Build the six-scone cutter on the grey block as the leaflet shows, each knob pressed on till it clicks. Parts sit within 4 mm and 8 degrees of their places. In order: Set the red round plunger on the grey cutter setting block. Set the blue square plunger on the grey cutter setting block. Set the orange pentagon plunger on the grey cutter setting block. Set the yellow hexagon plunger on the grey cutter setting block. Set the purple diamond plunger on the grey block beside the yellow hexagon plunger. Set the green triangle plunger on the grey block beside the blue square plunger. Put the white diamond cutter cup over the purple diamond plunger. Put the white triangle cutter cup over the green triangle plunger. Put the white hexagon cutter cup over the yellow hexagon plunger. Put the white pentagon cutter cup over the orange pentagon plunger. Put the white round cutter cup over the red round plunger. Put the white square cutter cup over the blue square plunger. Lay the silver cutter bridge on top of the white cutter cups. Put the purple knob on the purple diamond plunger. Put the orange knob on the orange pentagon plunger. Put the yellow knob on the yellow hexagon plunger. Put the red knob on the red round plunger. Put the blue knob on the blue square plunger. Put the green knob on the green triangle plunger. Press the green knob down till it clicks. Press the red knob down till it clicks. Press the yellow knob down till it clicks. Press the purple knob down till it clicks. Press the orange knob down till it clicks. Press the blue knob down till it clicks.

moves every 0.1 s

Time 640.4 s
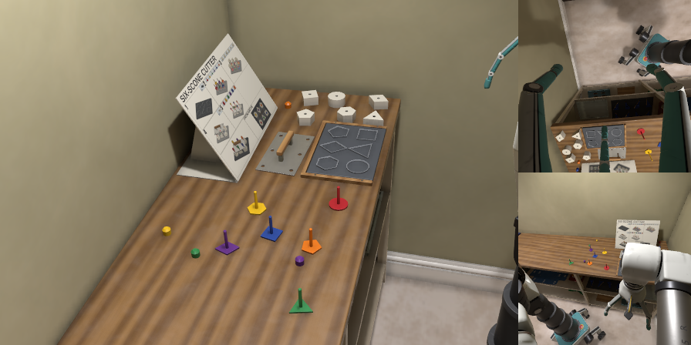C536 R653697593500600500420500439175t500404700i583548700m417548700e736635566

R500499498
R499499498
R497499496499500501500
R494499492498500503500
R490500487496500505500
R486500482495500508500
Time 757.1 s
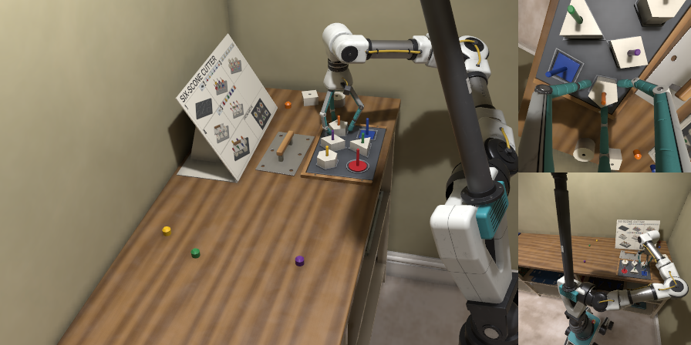C536 R542759661500600500404500529061t500463699i532518699m468518699e633704655

hold
R500497498
R500488498
R500478502
R502473518e494492498
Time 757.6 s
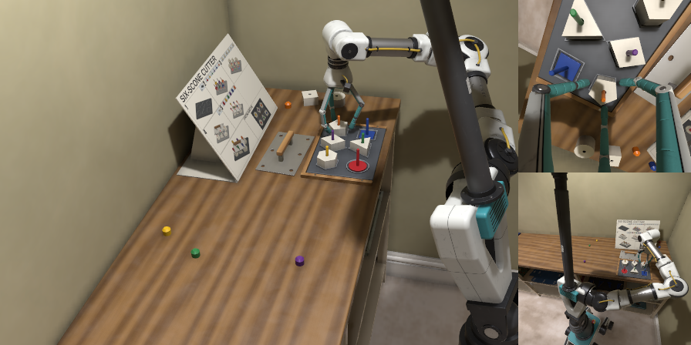C536 R542756661500600500404500529067t500460699i535520699m466519699e632703655

R503476537500499500500e493493498
R505483553500498500500e491495499
R505489559501497500500
R506492560
R505494560501498500500
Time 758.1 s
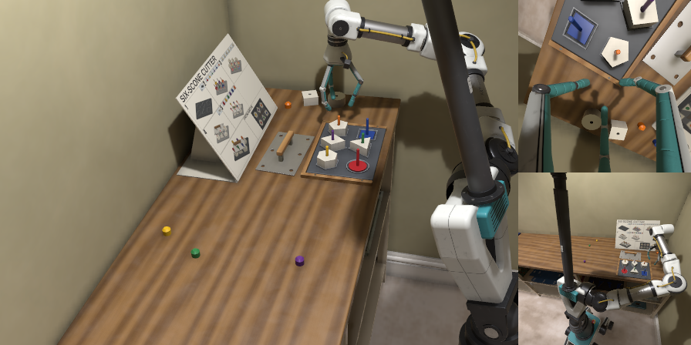C536 R544749684500600499404500527067t500460699i535520699m466519699e628700654

R504495559501498500500
R505496557501498500500
R505500548502498500500e470499499
R504506537e476501499
R502510522
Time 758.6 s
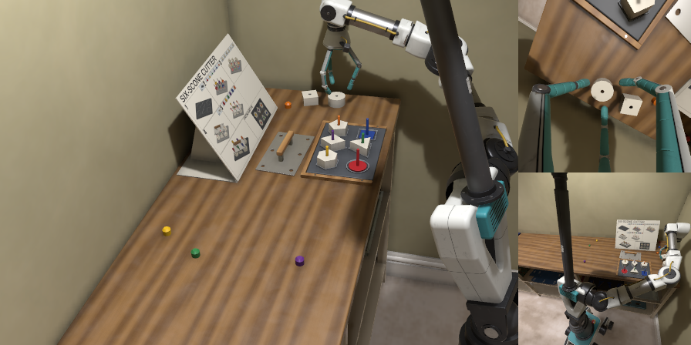C536 R546749708500600499403500524067t500460699i535520699m466519699e617700653

R501510509
R501507501
hold
hold
hold
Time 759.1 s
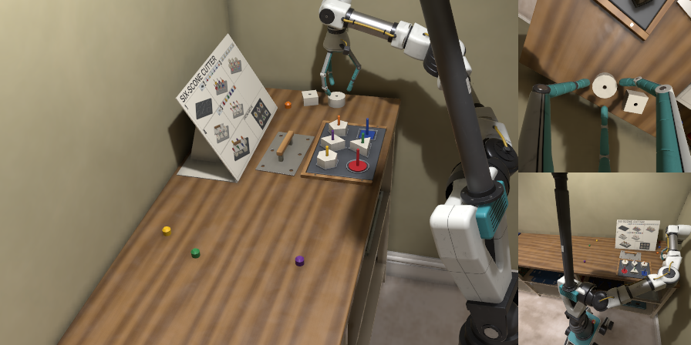C536 R546752711500600500403500524067t500460699i535520699m466519699e617701654

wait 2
R500505498
R500512498500499500500
R501518498
R501519498
R501516498
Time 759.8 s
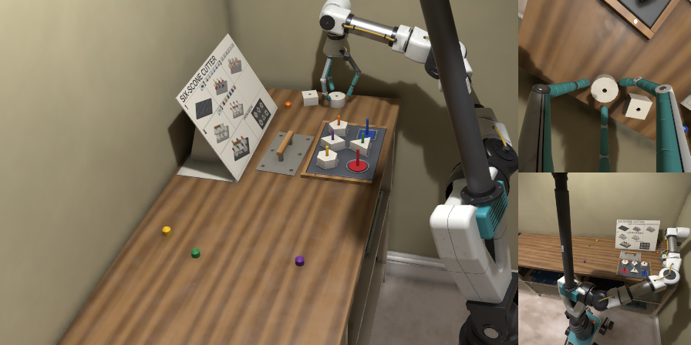C536 R546758711500600500403500523067t500460699i535520699m466519699e619704655

R501512498
hold
R500501498
hold
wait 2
Rt500505500i495498500m504498500
